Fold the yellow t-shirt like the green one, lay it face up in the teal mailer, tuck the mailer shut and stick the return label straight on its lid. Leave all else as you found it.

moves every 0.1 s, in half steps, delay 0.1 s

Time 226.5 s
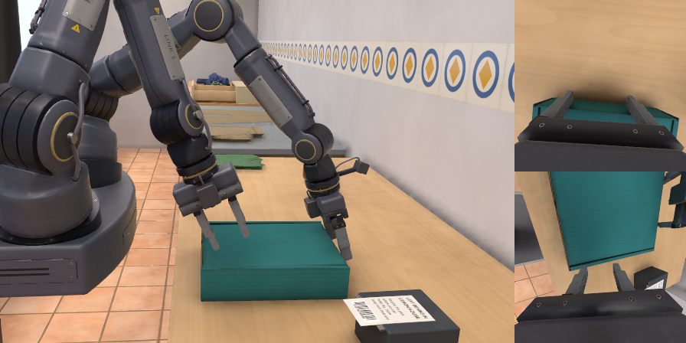C515 R495587456544589506589455511047e445462465 L547604497530595504512500401100e479489509

R550496432503500472500e561542530
R546496439503500472497
R545498445502498474500
R543500453502498474500
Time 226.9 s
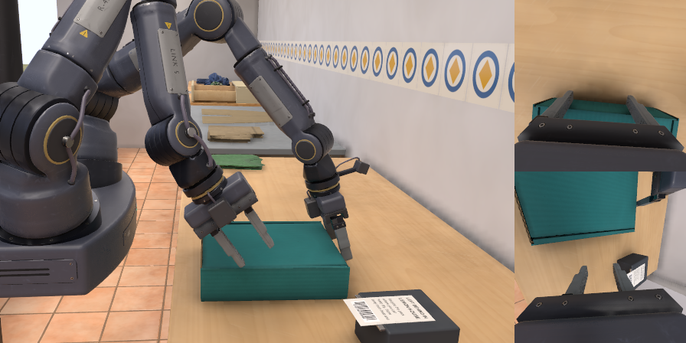C515 R505586441561579509578439511047e459471469 L547604497531595504512500401100e479489509

R542502457504498474500
R542504457504498476500
R541506459504498476500
R541508461504498476500
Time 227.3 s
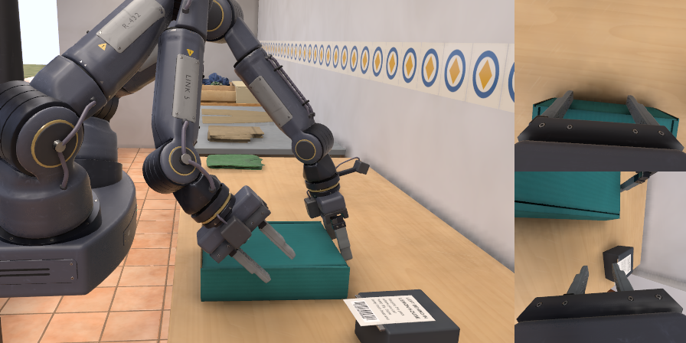C515 R513587433572569511568427510044e472481468 L547604497531595504512500401100e479489509

R543510461504498476497
R542510463504500476500
R542512465504500476500
R541514467504498476496
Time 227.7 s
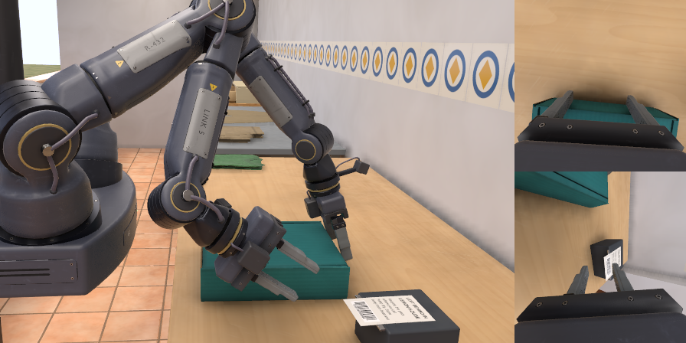C515 R523589425583555513554416509044e487495462 L547604497531595504512500401100e479489509

R541516469504498476500
R538516472503498478500
R523510483501500486500
R507502496501500494500
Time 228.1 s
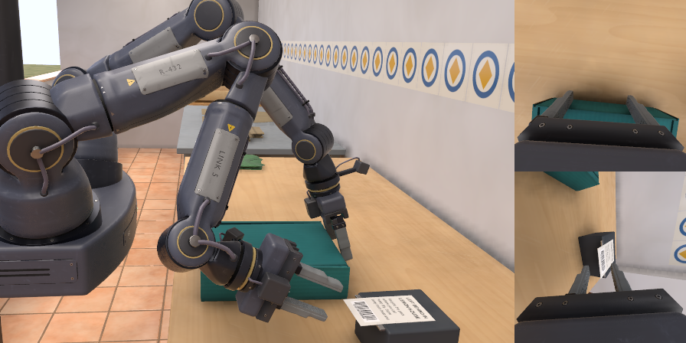C515 R532593418590540516539408507040e497508453 L547604497531595504512500401100e479489509

hold
hold
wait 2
R506502501500500498500e500508508
R516504504501500496497
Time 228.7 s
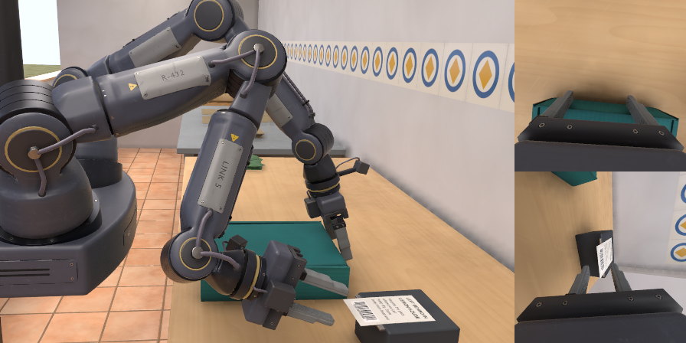C515 R533594417591537516537407506040e498511453 L547604497530595504512500401100e479489509

R521506507500500494500
R521504505500500494500
R519504505501500494500
R519504505501500494497
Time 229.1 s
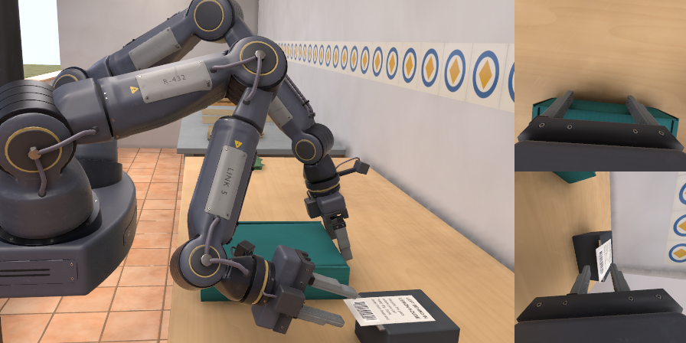C515 R538595418593534516533406506037e499512453 L547604497530595504512500401100e479489509

R521506507501500494500
R519504507501500494500
R510502502
R502500500
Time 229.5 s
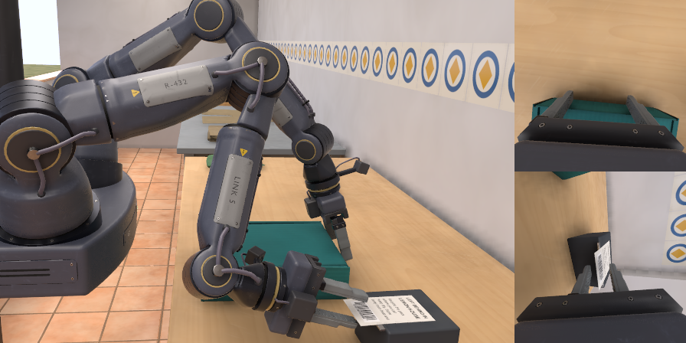C515 R542596419594530517529405505034e499515453 L547604497531595504512500401100e479489509

hold
R498498501500500500466
hold
hold
hold
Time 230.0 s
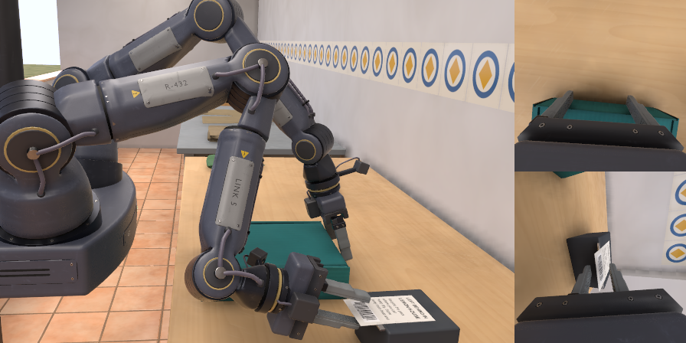C515 R543597419594529517529404505026e499515453 L547604497530595504512500401100e479489509

hold
hold
R498502500
hold
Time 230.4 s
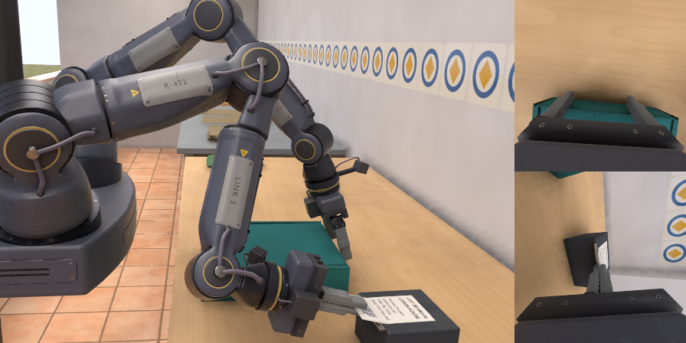C515 R543595419595528517527404505000e499514452 L547604497531595504512500401100e479489509

hold
R500502500498500508500
R502494500497500514500
R504488501499500514500
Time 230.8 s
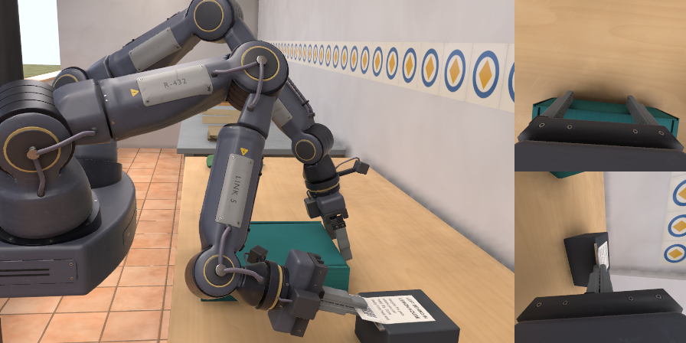C515 R543595419594530517529405505000e499514453 L547604497530595504512500401100e479490509

R504482501499500512500
R506482501497500512500
R504480501497502512500
R504480501498502510500
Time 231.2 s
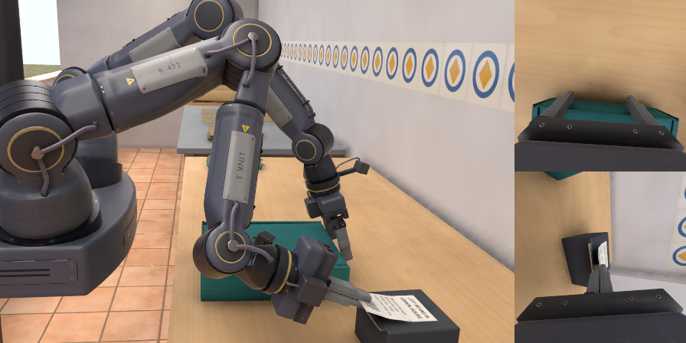C515 R544592420590540516539408507000e495504455 L547604497530595504512500401100e479489509

R503480503498500510500
R503480503500500510500
R504480501500500510500
R504480501498500510500
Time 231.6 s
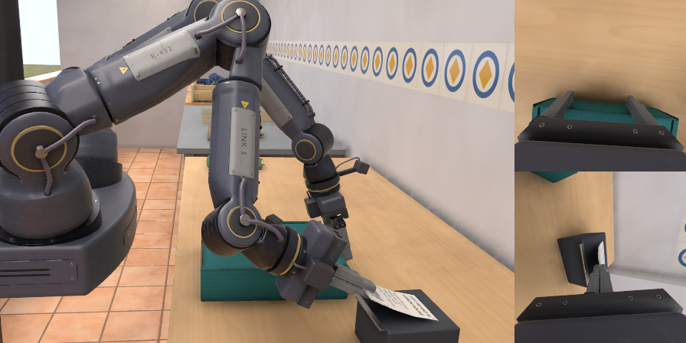C515 R546588420587547516546411508000e491496456 L547604497531595504512500401100e479489509

R506478501498500510500
R503478503498500508500
R502476500498500508500
R500474500
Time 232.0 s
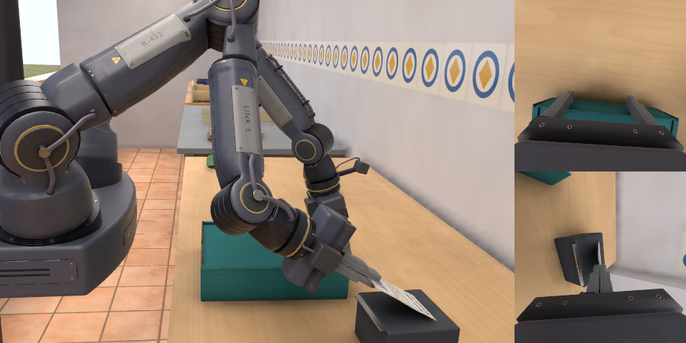C515 R547583420584552515552415509000e487488456 L547604497530595504512500401100e479489509

R498474501500500502500
R497474503500500502500
R497472505
R495470505
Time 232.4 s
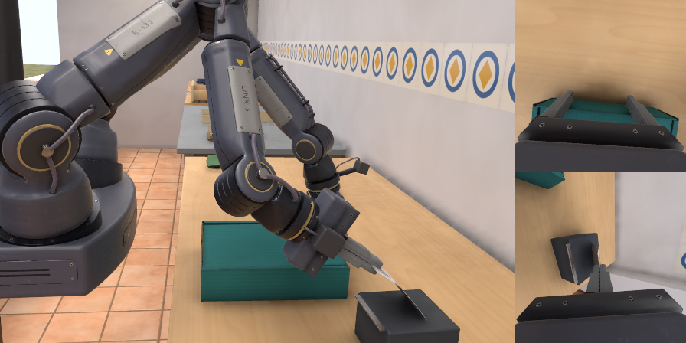C515 R547578420583554515553416509000e483484455 L547604497530595504512500401100e479489509

R493472504500500502500e478476505
R495480503
hold
hold
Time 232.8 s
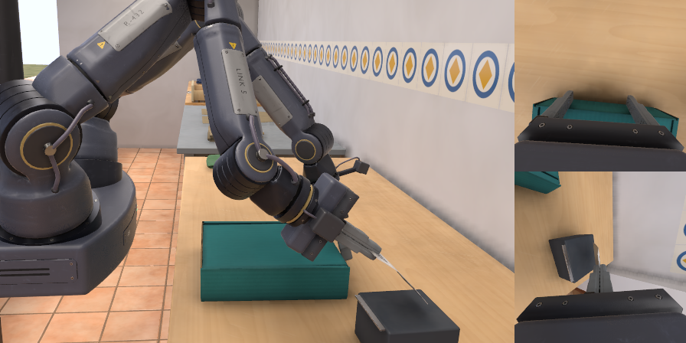C515 R546574421582555515554416510000e479479456 L547604497530595504512500401100e479489509

hold
hold
R489496520 L501480502501506504497
R478494540500502500500 L504462501500514508500
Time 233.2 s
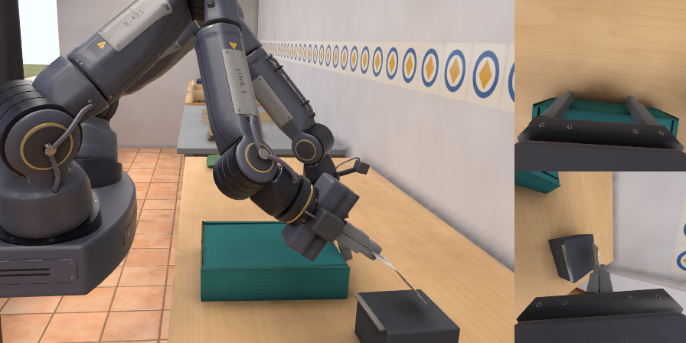C515 R546574421582555515554416510000e479479456 L547604497530595504512500401100e479489509

R473492549 L503454503500516508500
R473492549500502500500 L503458503500516508500
R474494547500502500500 L502464499500516510500
R474496547500502502500 L500472500500516510487
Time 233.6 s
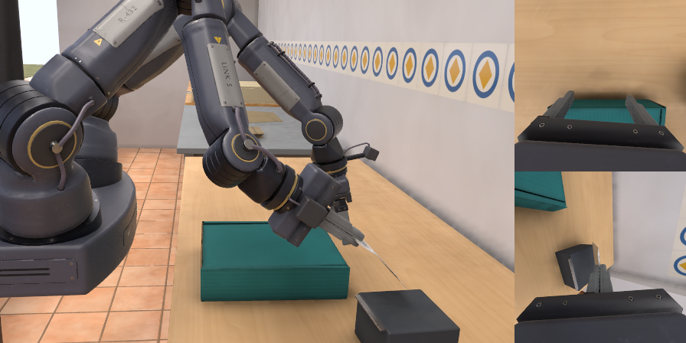C515 R541572431583555513554416509000e472476462 L549595497524597501500501400097e478486515

R474496547e459498541 L500478500500524506500
R471498548500502500500 L498482500503534505494
R471498548500502500500 L496484499503538505500
R471498548 L496486501505538505494
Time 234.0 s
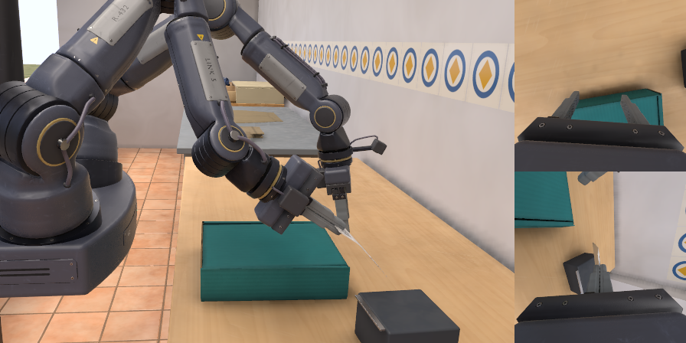C515 R535572443582555512555417508000e461476473 L549590497518598497477501403078e479486522

R473498549500502500500 L496486501505538503500
R471500548 L494488499505538503494
R469500550500502502500 L494488499503538505500
R469498548 L494488499503538505494
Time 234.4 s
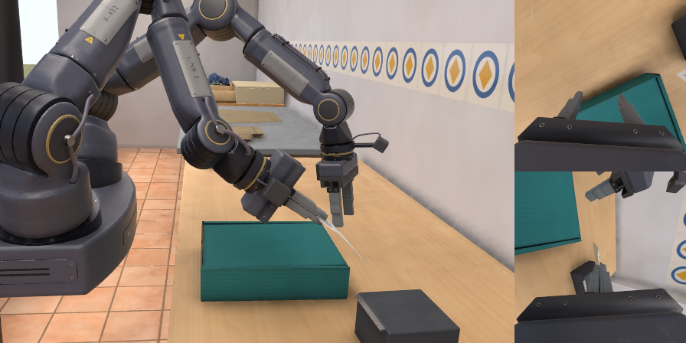C515 R529572453582556511555417508000e449476481 L548588497514599496450503413066e479487526

R471500548500502500500 L492490498503538503500
R469504550 L490490498505538503494
R469504550 L490490500505538505500
R469506550502502500500 L488492497505538505494
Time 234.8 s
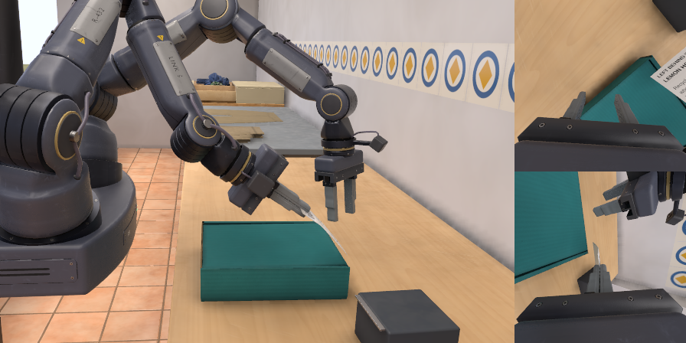C515 R524573463582556510556417507000e439477486 L547586497510599496430504428054e479488528

R468506552 L488492497503538505500
R466508551500502500500 L487492495503538503494
R466508551 L486494497505538503500
R466510551 L484496496505538505494
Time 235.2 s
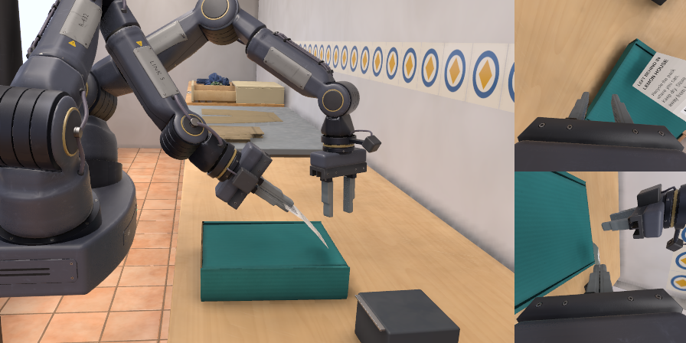C515 R517574474582556509556417506000e425481491 L544584497506600496413503451042e480488530

R467510549500502500500 L484496496505538505500
R469510548 L484496496503536503500
R478506530e471510501 L488496497501522502500
R491502510e510484492
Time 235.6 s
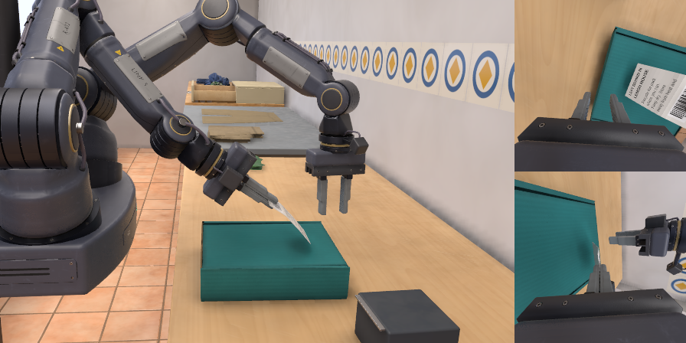C515 R511577484583556508556417506000e410488495 L541584496502600498403501476036e480489530

Re533470485
Re537468483
R496500501e533470482 L496500499500502500494
R485504517e497494495 L490498498502514500500
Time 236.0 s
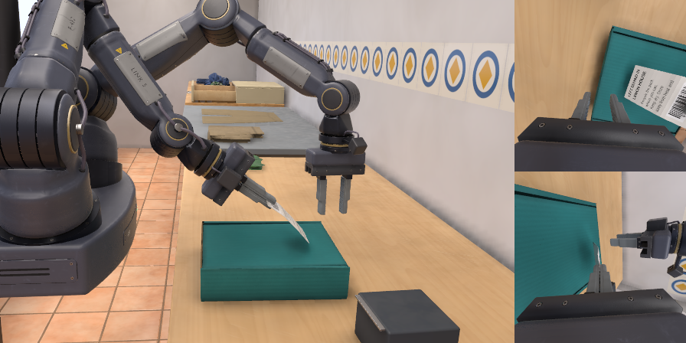C515 R510577485582556508556417505000e416482491 L541584496501600498403501478036e480489531

R474508537e454524511 L484498496503526503500
R478506532e455526514 L486496497503522503500
Re482510506
R498500500
